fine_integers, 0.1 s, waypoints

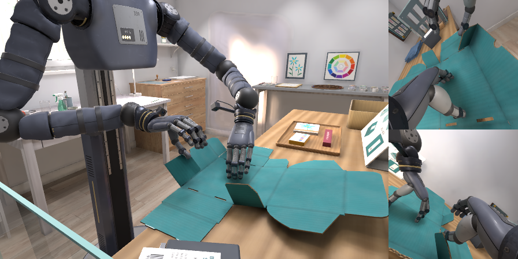R 417 -90 957, 67 3 -74, 74 3 67, 50, tips 16 15 125, 21 80 125, 4 80 125, -12 81 122, -27 83 109. L 479 38 866, 1 -1 -100, -24 97 -1, 87, tips 15 4 125, 21 -98 126, 3 -99 125, -12 -99 122, -28 -100 105. Base. Camera 755 -584 1195, -54 79 -29, 83 56 -2
41686,-9037,95708,17631,18301,7055,4975,1607,1542,12462,2149,8038,12546,405,7998,12515,-1250,8098,12186,-2733,8250,10895,47886,3810,86614,-3825,31108,-132,8684,1475,359,12459,2096,-9761,12613,334,-9889,12452,-1246,-9863,12170,-2771,-9963,10479,0,0,0

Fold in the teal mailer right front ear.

41275,-9848,99774,17662,18321,7035,5170,1652,1339,12462,2146,8055,12469,407,8011,12519,-1244,8041,12190,-2722,8167,10883,47690,4215,85251,-3806,31228,58,8567,1476,250,12485,2099,-9796,12606,369,-9823,12560,-1243,-9882,12167,-2763,-9981,10422,0,-1,-1
